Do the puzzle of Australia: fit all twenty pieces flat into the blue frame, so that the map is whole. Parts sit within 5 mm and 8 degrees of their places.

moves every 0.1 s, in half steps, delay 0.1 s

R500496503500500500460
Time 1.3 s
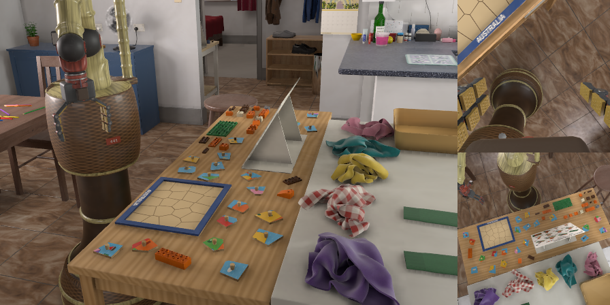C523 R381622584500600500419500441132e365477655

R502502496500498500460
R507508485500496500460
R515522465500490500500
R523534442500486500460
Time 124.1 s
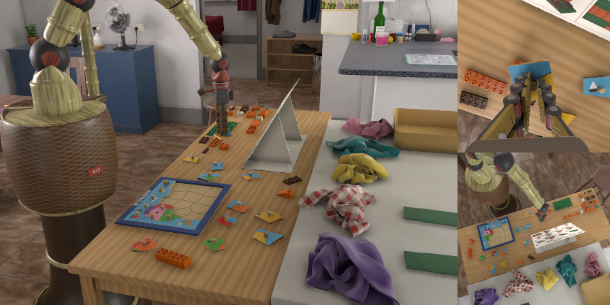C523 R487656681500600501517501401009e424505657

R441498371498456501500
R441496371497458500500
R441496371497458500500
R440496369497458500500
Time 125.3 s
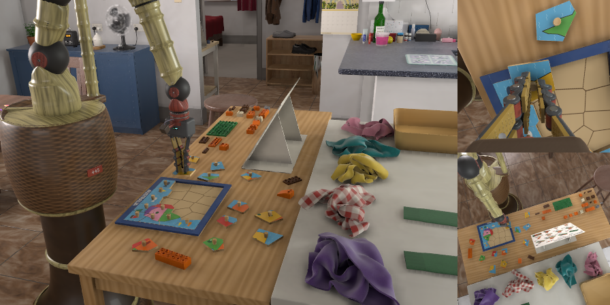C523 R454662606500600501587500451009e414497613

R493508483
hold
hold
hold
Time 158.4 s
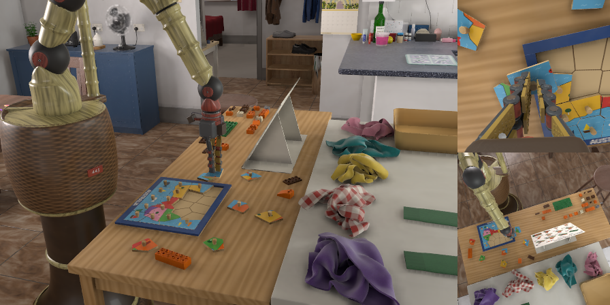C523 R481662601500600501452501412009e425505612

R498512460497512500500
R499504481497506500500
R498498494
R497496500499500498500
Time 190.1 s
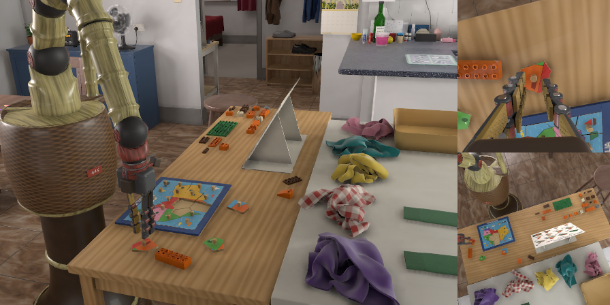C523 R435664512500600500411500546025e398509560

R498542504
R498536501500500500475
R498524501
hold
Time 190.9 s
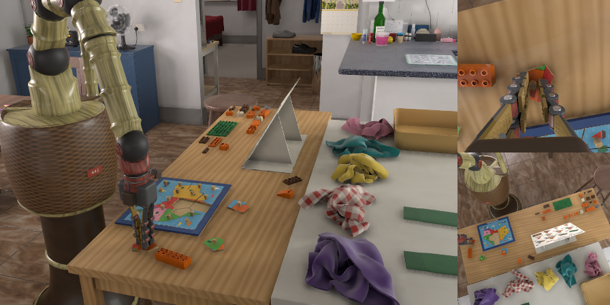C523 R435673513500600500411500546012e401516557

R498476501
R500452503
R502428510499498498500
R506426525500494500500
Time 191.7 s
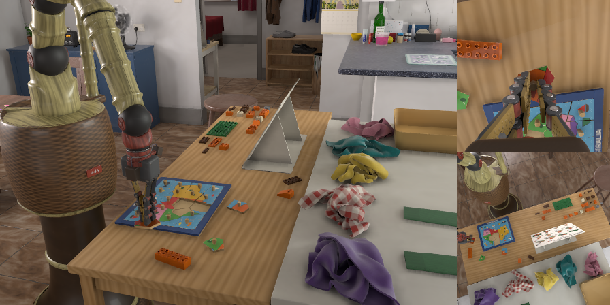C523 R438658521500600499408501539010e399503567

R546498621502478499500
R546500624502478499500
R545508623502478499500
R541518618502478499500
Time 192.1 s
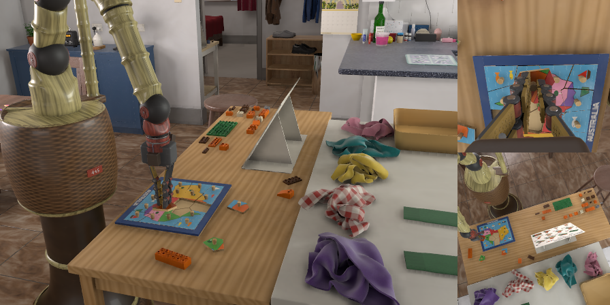C523 R447658544500600499403500526009e405500580

R537524601502480499500
R529524583503482498500
R517520556503488498500
R510514532502492499500
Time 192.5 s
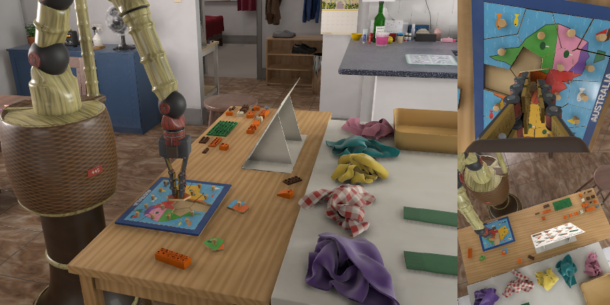C523 R455663566499600499401500511009e413501590

R503506515
hold
R497496500502500499500
hold
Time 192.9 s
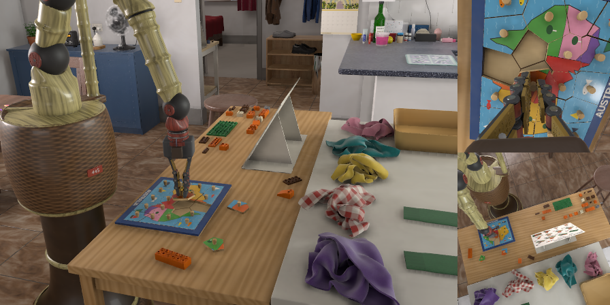C523 R457665570500600500400500508009e415503592

hold
hold
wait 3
R496498498
hold
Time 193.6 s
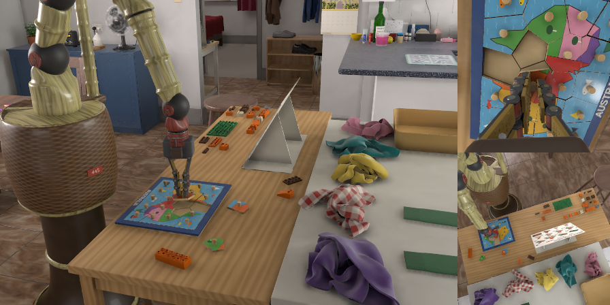C523 R457665570500600500400500508009e415503592

hold
hold
R499496498500494500500
R499496498500488500500
R496496498500480500500
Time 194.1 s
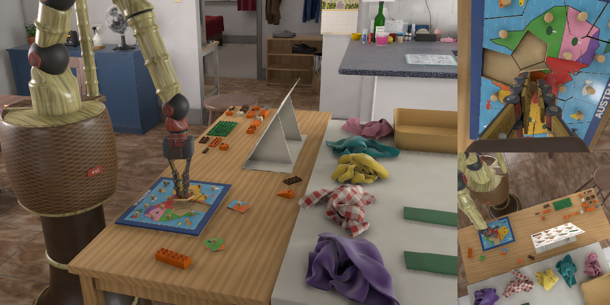C523 R457665570500600500400500506009e415503592

R496496498500476500500
R496494498500478500500
R496494498500484500500
R497496500500490500500
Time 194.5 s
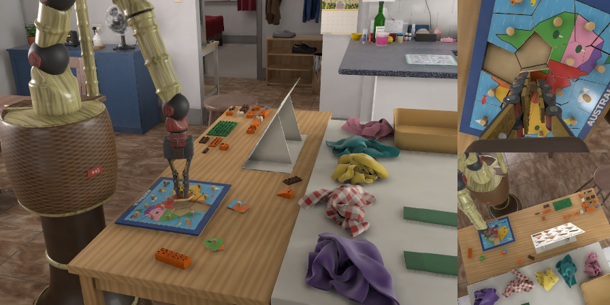C523 R457665570500600500400500491009e414503592

hold
hold
hold
R497510500
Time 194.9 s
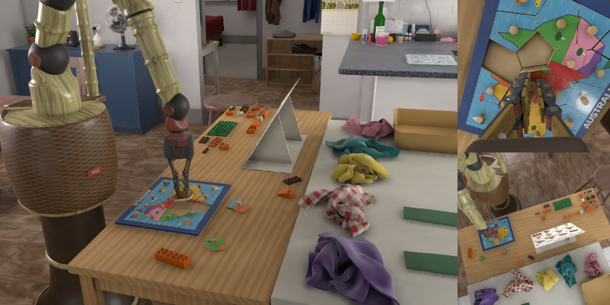C523 R457665569499600500401500487009e414503592

R498522501
R498524501499498498500
R500516500
R496512501
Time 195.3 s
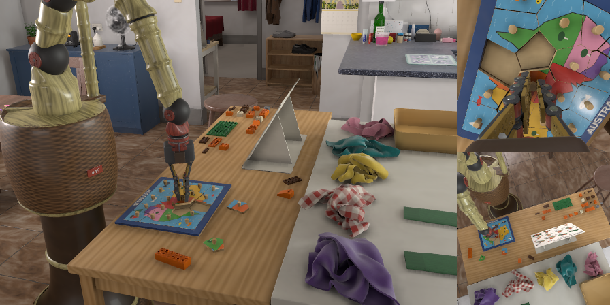C523 R457669569500600500401500486009e416506591

R496512501
R496508501
R495504503
R495502503
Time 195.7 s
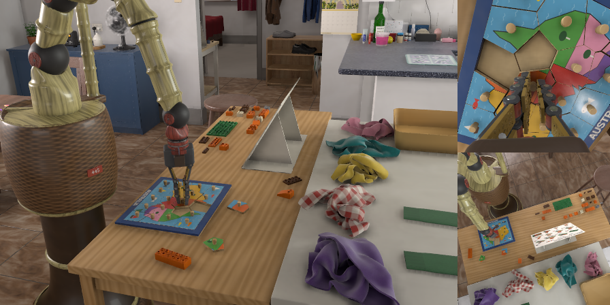C523 R457672570500600500401500486009e417508590

R495502503
hold
hold
R496498501
R496496501
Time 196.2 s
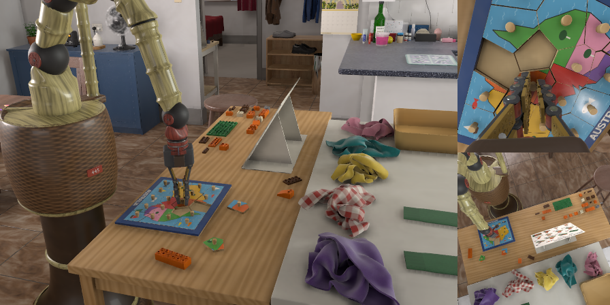C523 R457672570500600499401500486009e418508591

hold
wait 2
R497498500500500500516
hold
hold
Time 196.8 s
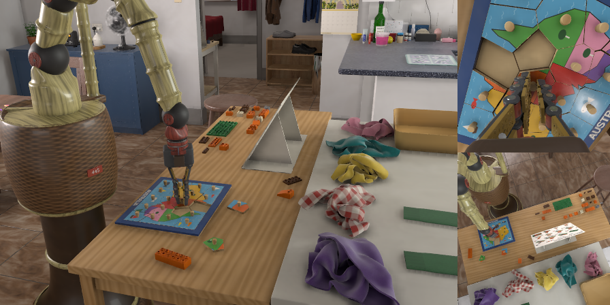C523 R456672570500600500401500486009e417508591

hold
hold
hold
hold
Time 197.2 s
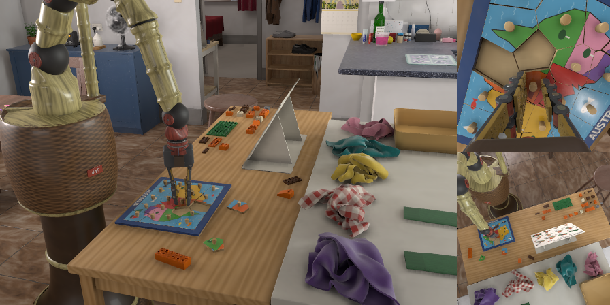C523 R456673570500600500401500486025e418508590

hold
R497478500
R499458498
R504438488502492499500
R508434477500480500500
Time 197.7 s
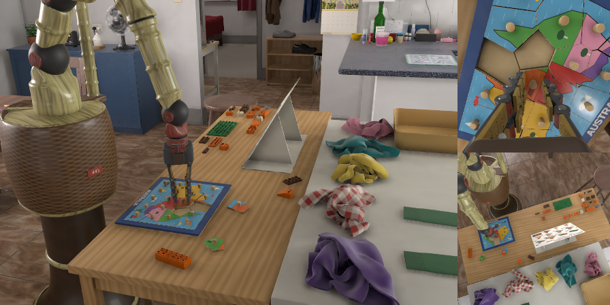C523 R456669570500600499401500486025e416505591

R519448455500460500500
R529472433501444502500
R542490407501430502500
R553496387500424500500
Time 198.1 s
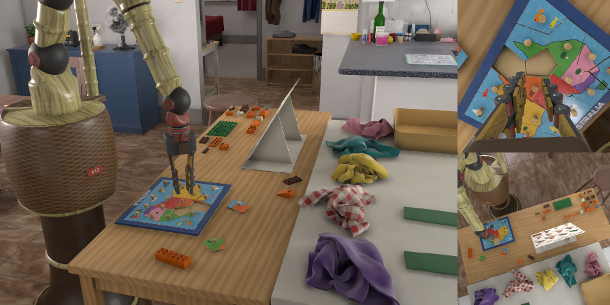C523 R460659562500600500408500462025e413501589

R555498380500420500500
R554500379500420500500
R554504379499420498500
R552510383498422497500
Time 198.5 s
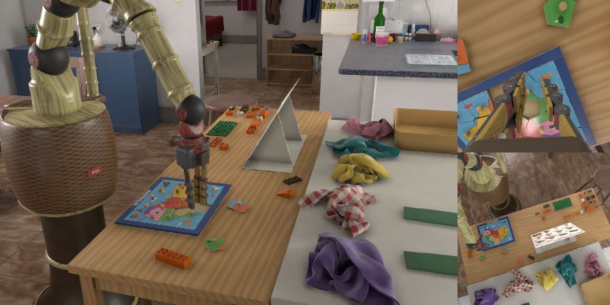C523 R472659538499600501441501419025e417510577

R546514399496426498500
R537514417497432500500
R524512444497448500500
R513508466498468497500
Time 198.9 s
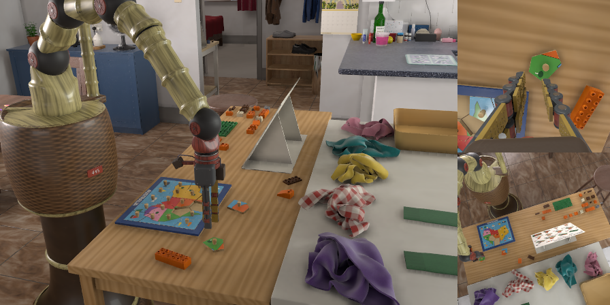C523 R482662517499600501490501401025e421523566

R505502487498486497500
hold
hold
hold
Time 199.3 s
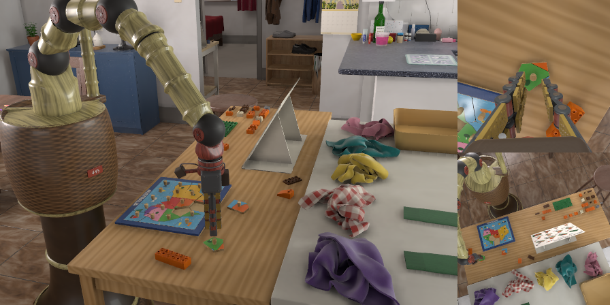C523 R484664512500600500505500400025e422526564

R498516501
R500532500
R498542501
R500536500500498500475
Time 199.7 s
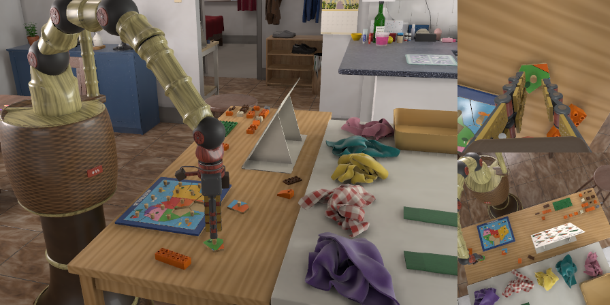C523 R484667512500600500504500400025e423529564

R498522501
R497510502
hold
hold
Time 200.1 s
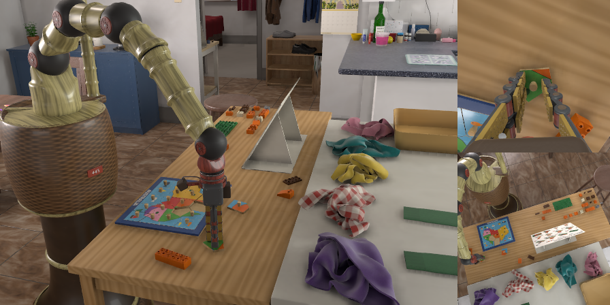C523 R484673512500600500505500400023e424533563

hold
hold
R497476500
R496454501
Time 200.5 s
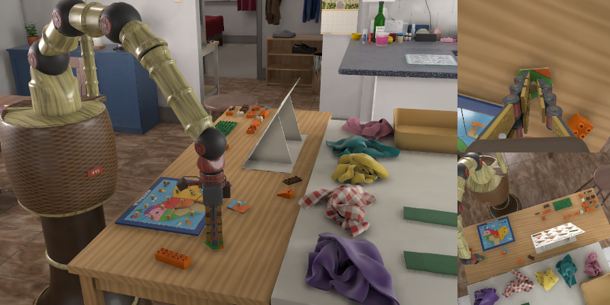C523 R484673512500600500505500400010e424533563

R493430507499490498500
R487426519500476500500
R478442535500454500500
R466468553501434502500
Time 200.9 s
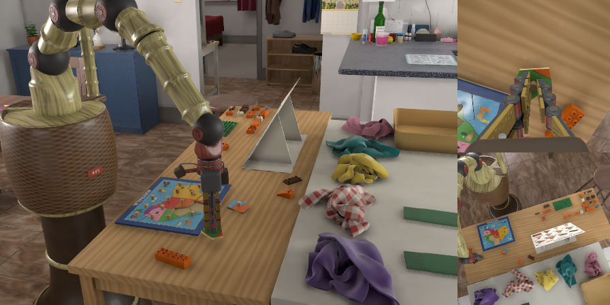C523 R483662514501600499513499401009e421523566

R452490575501418502500
R446494587501412502500
R439498597501408502500
R438500600501408502500
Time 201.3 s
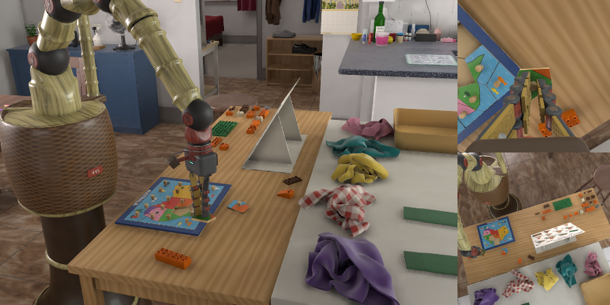C523 R475658528501600499561499421009e417513573

R438508600501406502500
R442516595503408500500
R449522580503414500500
R459522563501422502500
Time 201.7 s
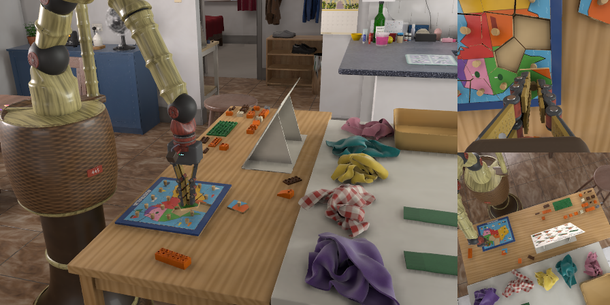C523 R463660548500600499597499475009e414505582

R471518545501442502500
R481512528501462502500
R491504511502482499500
R495500503
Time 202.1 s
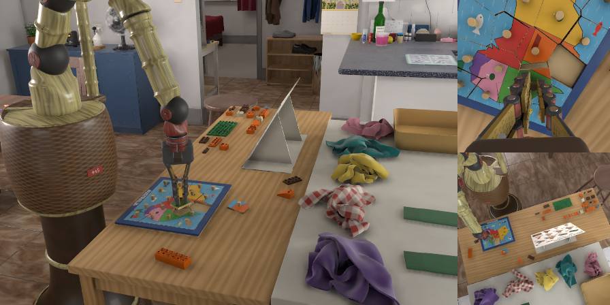C523 R457665558500600500598500518009e413504586

hold
hold
R500508500500498500500
R504520499
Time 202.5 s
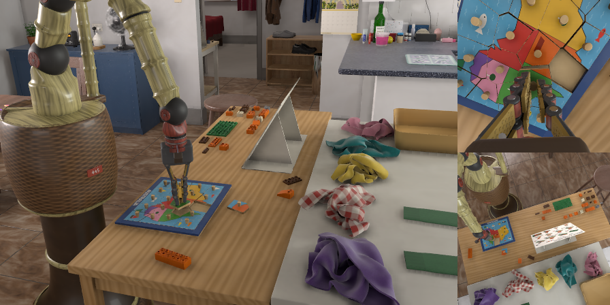C523 R457665559500600500598500521009e413504586

R502522499500498500500
R499516498
R497512500
R497512500
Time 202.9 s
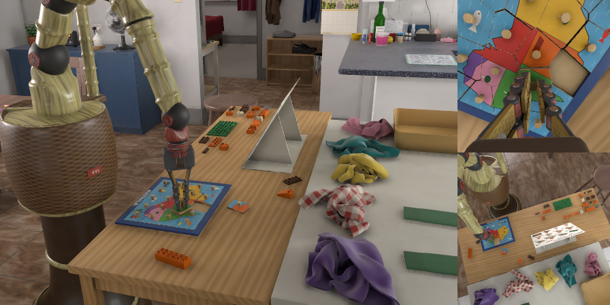C523 R458670558500600500598500522009e416508584

R497508500
R496504501
R496502501
R496502501
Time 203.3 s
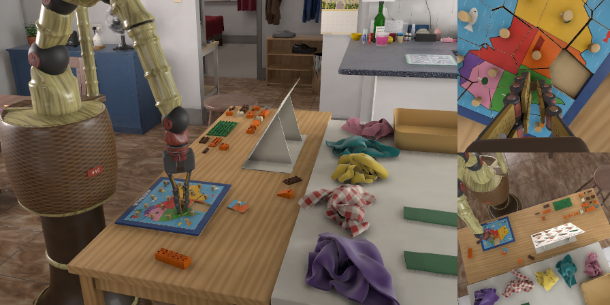C523 R458672558500600500598500522009e416510584

hold
hold
R497500500500500500516
hold
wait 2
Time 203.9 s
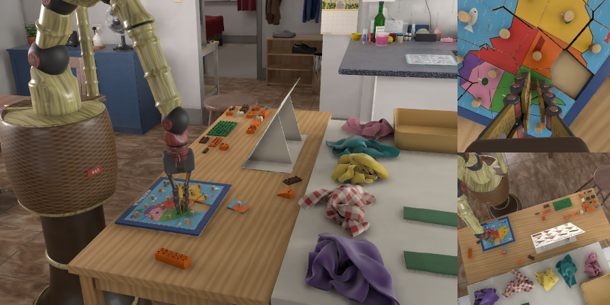C523 R457672558500600500598500522009e417510584

hold
hold
hold
hold
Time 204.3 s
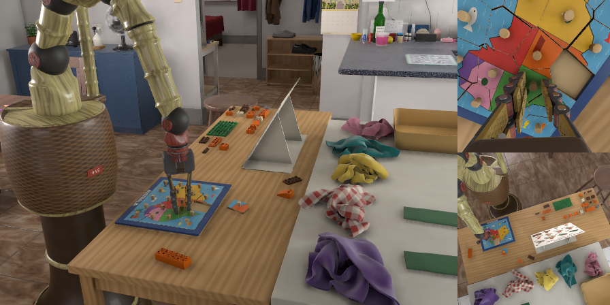C523 R457673558500600500598500522025e417510584

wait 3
R497480500
R498460501500502500500
R506440501500512500500
R514436502500526500500
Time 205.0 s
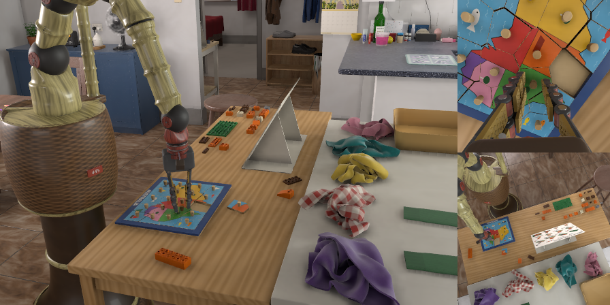C523 R457669558500600500598500521025e415507585

R532452504500550500500
R551472506500574500500
R570490509501590502500
R586496511500598500500
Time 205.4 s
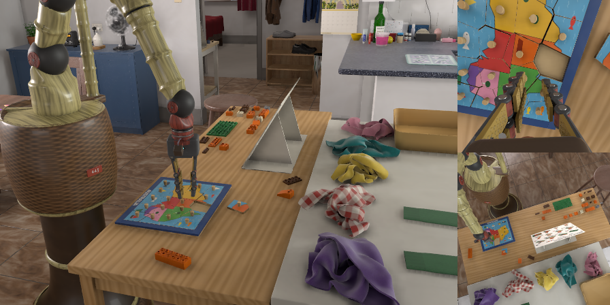C523 R463660559500600500599500489025e415503588

R592498513500602500500
R591500514499604498500
R591502514500604497500
R588508514500602497500
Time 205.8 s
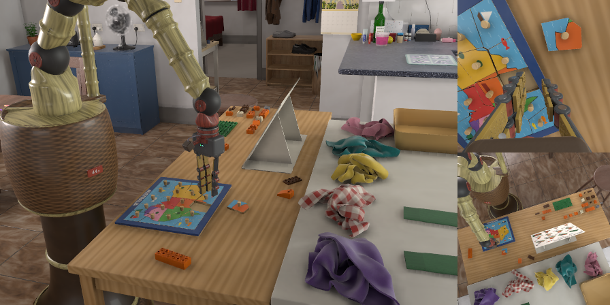C523 R482660562499600500568501427025e423509591

R577510512499598498500
R560512509499588498500
R541510506500564497500
R521506502500542497500
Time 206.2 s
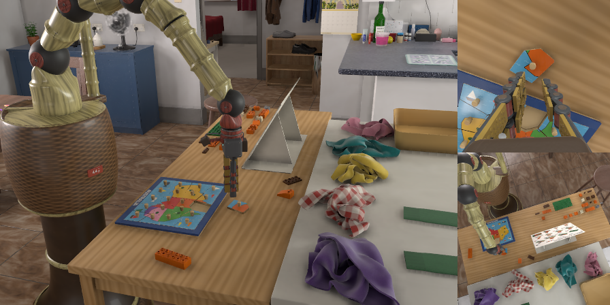C523 R499663565499600500506500400025e432517593

R508500501500520497500
hold
hold
R497498500500500500500
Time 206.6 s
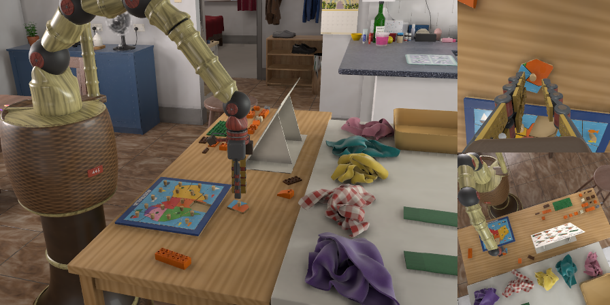C523 R502664565500600500487500401025e433520593

R497498500
hold
R497498500
R497514500
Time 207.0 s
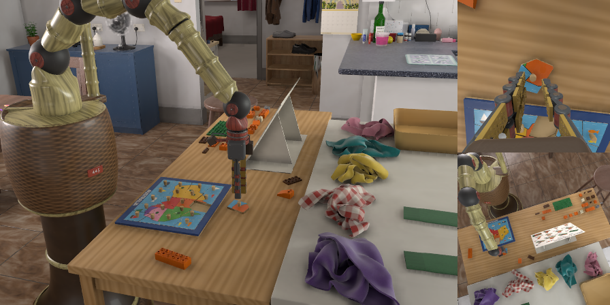C523 R502664565500600500487500401025e433520593

R498532501
R498542501
R500536500499500498475
R497522500
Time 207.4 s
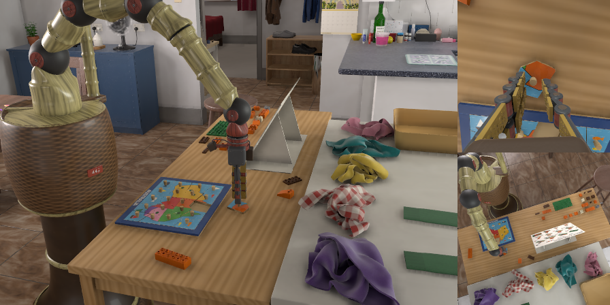C523 R502670565500600500487500401025e435524592

R496508501
hold
hold
hold
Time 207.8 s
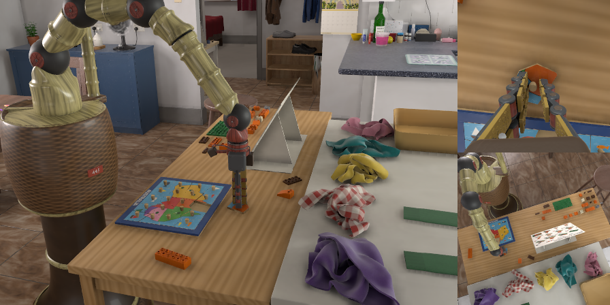C523 R502673565500600500487500401014e436526592

hold
R497478500
R496456501500502500500
R494432499500512500500
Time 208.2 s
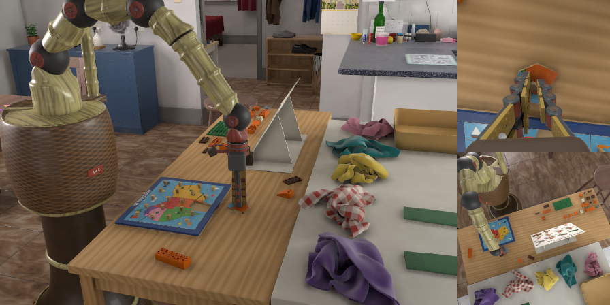C523 R502673565500600500487500401009e436526592

R490428500500526500500
R484444499500550500500
R477470499501572502500
R467490499501588502500
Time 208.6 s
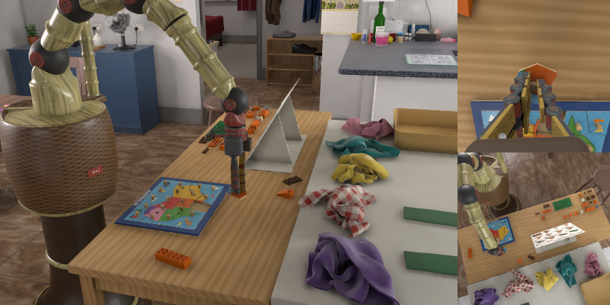C523 R501660565501600499469500405009e431516593

R463494496500596500500
R457496498500600500500
R456494499500602500500
R456496499500602500500
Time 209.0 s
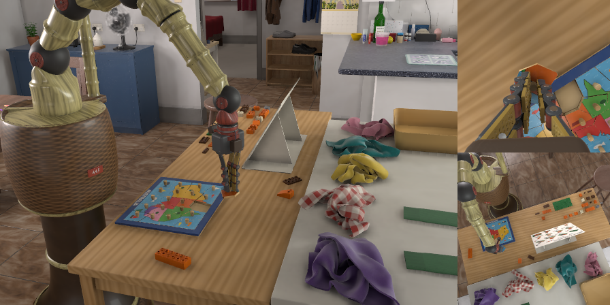C523 R494659565500600500417500444009e428512593

R456496499500602500500
R457496498500600500500
R456496497500600500500
R456498497500602500500
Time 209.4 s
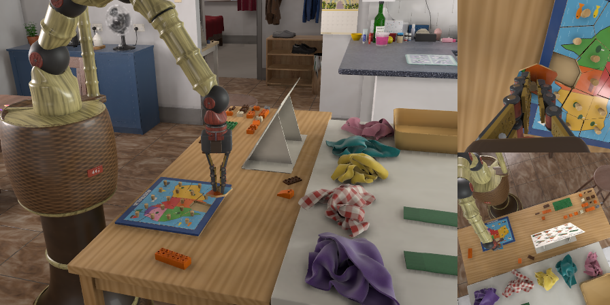C523 R486659564500600500401500512009e424509592

R457500498500602500500
R458506500500602500500
R460514499500600500500
R463520499500594500500
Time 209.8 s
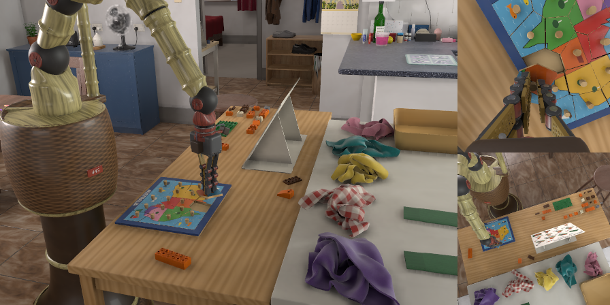C523 R477660564500600500433500575009e421506591

R472518498500586500500
R478514501500564500500
R486510500500540500500
R493504500498520501500
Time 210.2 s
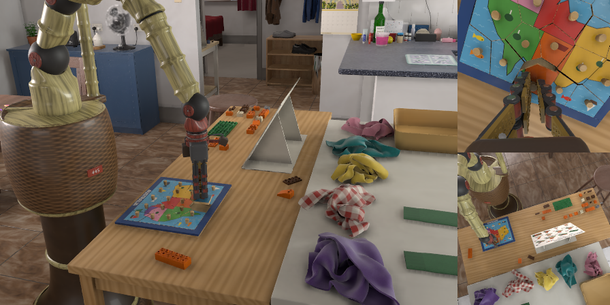C523 R472664564500600500486500599009e420507590

hold
hold
hold
R497506502
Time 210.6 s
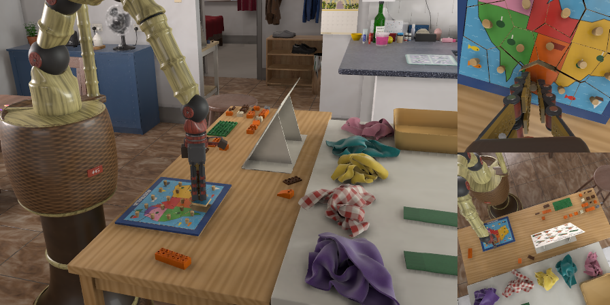C523 R471665564499600500495500600009e420508590

R496516505502500499500
R496520505
R498516501
R497512500499500498500
